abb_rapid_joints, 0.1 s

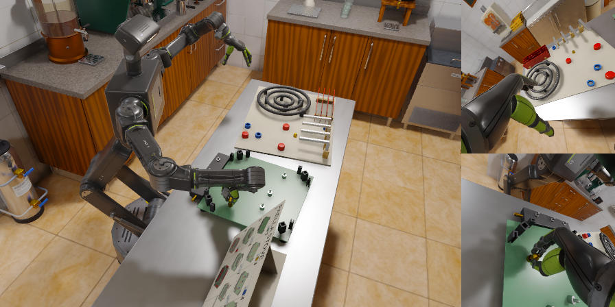R joints 84 61 -84 65 120 -109 -117, 432 -409 959, 0 1 -100, -59 80 1, 9, tips 15 33 124, 24 56 125, 6 57 125, -10 42 56, -22 41 51. L joints 102 64 -64 116 82 -98 49, 437 275 1168, 0 0 -100, -100 0 0, 96, tips 15 12 123, 21 -106 124, 4 -106 125, -13 -107 122, -28 -104 102. Torso joints 411. Base. Camera 426 -1293 1948, 0 76 -65, 100 3 3
T_ROB_R: MoveAbsJ [84.5,61.1,-83.8,65.1,120.2,-108.8,-117.0], vmax, fine, tool0;
T_ROB_R: g_MoveTo 8.5;
T_ROB_R: Set_thumb [15.0,32.5,124.0];
T_ROB_R: Set_index [24.2,55.6,125.2];
T_ROB_R: Set_middle [6.0,56.5,125.0];
T_ROB_R: Set_ring [-10.3,42.1,56.1];
T_ROB_R: Set_little [-21.7,41.4,51.1];
T_ROB_L: MoveAbsJ [102.4,64.2,-63.9,116.4,82.0,-97.7,49.1], vmax, fine, tool0;
T_ROB_L: g_MoveTo 96.0;
T_ROB_L: Set_thumb [15.0,12.0,123.1];
T_ROB_L: Set_index [21.1,-105.6,124.2];
T_ROB_L: Set_middle [4.0,-106.2,125.3];
T_ROB_L: Set_ring [-12.6,-106.9,121.5];
T_ROB_L: Set_little [-28.2,-104.4,102.2];
Set_torso [410.8];
Set_base [0.0,0.0,0.0];

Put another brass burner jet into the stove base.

T_ROB_R: MoveAbsJ [84.2,61.9,-83.5,65.9,120.1,-108.2,-117.6], vmax, fine, tool0;
T_ROB_R: g_MoveTo 0.0;
T_ROB_R: Set_thumb [16.2,42.7,120.6];
T_ROB_R: Set_index [22.8,51.3,123.7];
T_ROB_R: Set_middle [5.9,51.8,123.0];
T_ROB_R: Set_ring [-10.0,42.0,56.2];
T_ROB_R: Set_little [-21.0,40.8,51.6];
